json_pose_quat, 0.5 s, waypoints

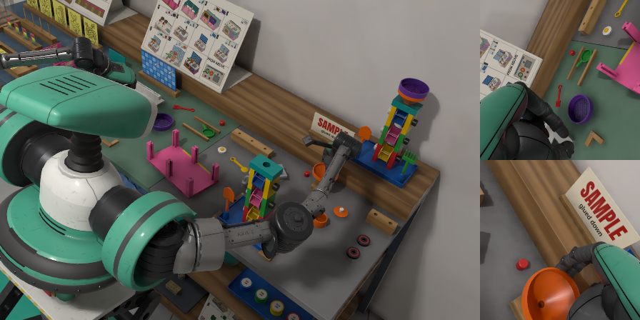R 732 -262 83, -2 -1 -100, 87 49 -2, 73, tips 15 3 124, 24 91 126, 6 91 125, -10 41 57, -21 40 53. L 440 317 198, 11 23 -97, -91 41 -1, 0, tips 15 -37 124, 16 -57 126, 6 -44 74, -10 -40 66, -21 -39 59. Base. Camera -325 -649 1079, 61 41 -67, 63 -77 10
{"right": {"position": [0.732, -0.262, 0.083], "rotation": [0.006, -0.504, -0.864, 0.006], "gripper": 0.073, "thumb": [0.015, 0.003, 0.124], "index": [0.024, 0.091, 0.126], "middle": [0.006, 0.091, 0.125], "ring": [-0.010, 0.041, 0.057], "little": [-0.021, 0.040, 0.053]}, "left": {"position": [0.440, 0.317, 0.198], "rotation": [0.111, -0.537, 0.833, 0.069], "gripper": 0.000, "thumb": [0.015, -0.037, 0.124], "index": [0.016, -0.057, 0.126], "middle": [0.006, -0.044, 0.074], "ring": [-0.010, -0.040, 0.066], "little": [-0.021, -0.039, 0.059]}, "base": [0.000, 0.000, 0.000]}

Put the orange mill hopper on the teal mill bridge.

{"right": {"position": [0.686, -0.251, 0.171], "rotation": [0.007, -0.437, -0.899, 0.003], "gripper": 0.059, "thumb": [0.015, 0.015, 0.124], "index": [0.023, 0.085, 0.127], "middle": [0.006, 0.084, 0.125], "ring": [-0.011, 0.043, 0.056], "little": [-0.022, 0.041, 0.051]}, "left": {"position": [0.439, 0.318, 0.198], "rotation": [0.111, -0.537, 0.833, 0.068], "thumb": [0.015, -0.038, 0.124], "middle": [0.006, -0.044, 0.073]}}
